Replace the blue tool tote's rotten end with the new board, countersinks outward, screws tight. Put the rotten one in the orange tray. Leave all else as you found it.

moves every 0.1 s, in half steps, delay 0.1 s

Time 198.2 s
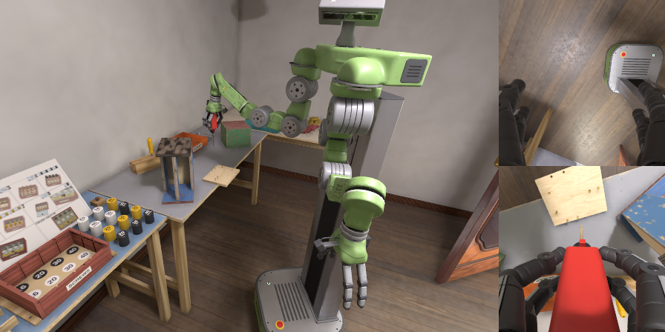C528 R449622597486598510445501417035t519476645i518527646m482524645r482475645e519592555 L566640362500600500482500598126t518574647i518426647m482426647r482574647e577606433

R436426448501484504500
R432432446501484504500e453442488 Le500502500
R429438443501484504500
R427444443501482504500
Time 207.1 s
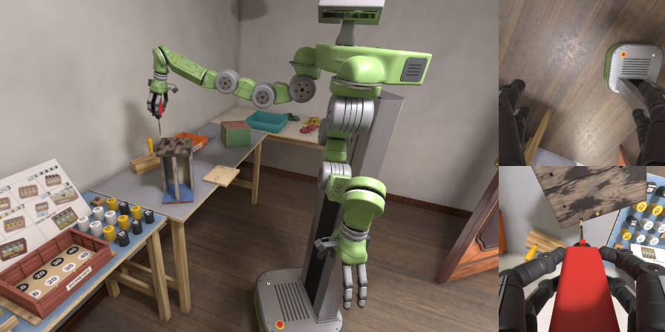C528 R390592555478598502487500401035t519476645i518527645m482524645r482475645e478552543 L566640362500600500482500598126t518574647i518426647m482426647r482574647e577605433

R549496517500508500500
R577496529502512501500
R599496539502516501500
R610498543500518500500
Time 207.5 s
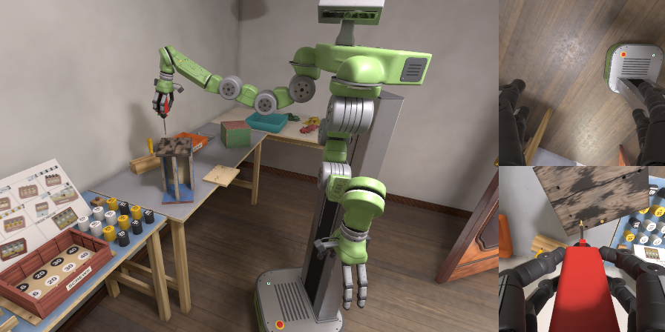C528 R398592558477597504482500402035t519476645i518527645m482524645r482475645e484560544 L566640362500600500482500598126t518574647i518426647m482426647r482574647e577605433

R610498543498518499500
R609502540499518497500
R604508541501518496500
R599526539501516496500
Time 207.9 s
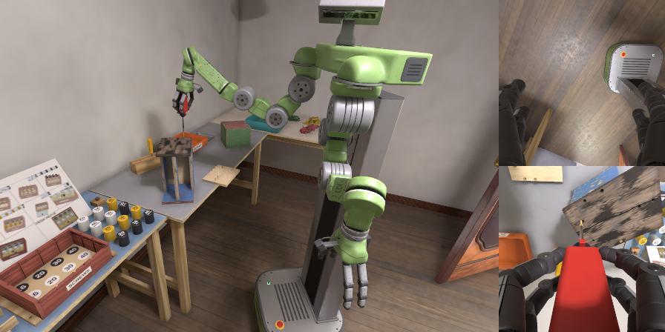C528 R421592567476597507470499405035t519476645i518527645m482524645r482475645e500571546 L566640362500600500482500598126t518574647i518426647m482426647r482574647e577605433

R594548535499516496500
R584568532499514497500e571554497
R576578531499512497500e563564497 Le500498500
R574582530499512496500
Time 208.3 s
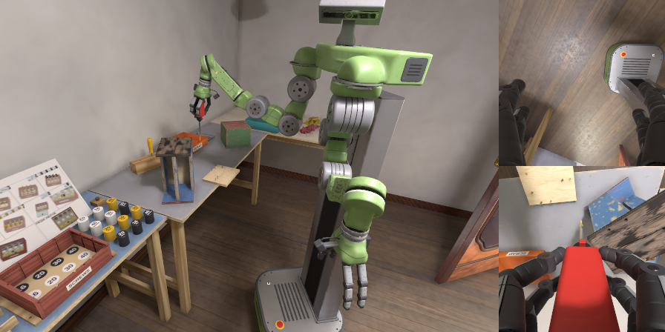C528 R438599574477597509460499408035t519476645i518527645m482524645r482475645e516581547 L566640362500600500482500598126t518574647i518426647m482426647r482574647e577606433

R572582530501512496500
R572582530501512498500
R573586528499512497500
R573582528499514497500
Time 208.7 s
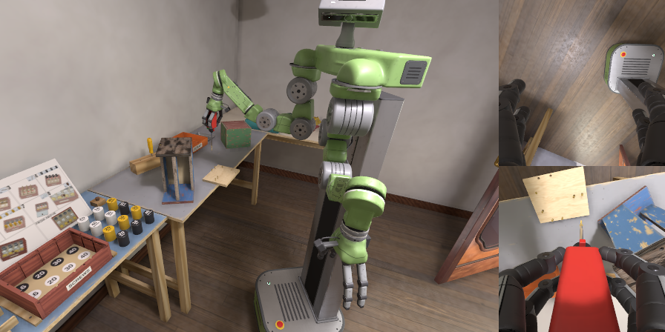C528 R454618581478597512452500412035t519476645i518527645m482524645r482475645e528596546 L566640362500600500482500598126t518574647i518426647m482426647r482574647e577605433

R573582528501514498500
R573582528501512498500
R571582527500510500500
R567578526500510500500
